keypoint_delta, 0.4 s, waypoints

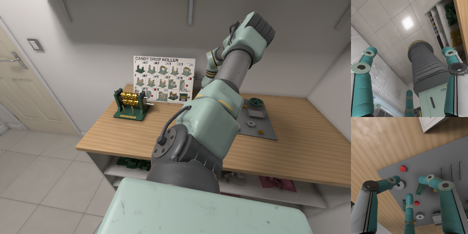R 185 465 663, -1 100 0, 90 1 43, 46, tips 0 -31 147, 27 16 147, -27 15 146. L -425 148 -22, 0 100 0, 18 0 98, 142, tips 0 82 147, 71 -41 147, -71 -41 147. Base. Head -80 42. Camera 581, 0 67 74, 100 0 0

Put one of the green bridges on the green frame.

R589537501508499481495499518i500500500m500500500 L500500500500500500500500500 B500500500 E500500
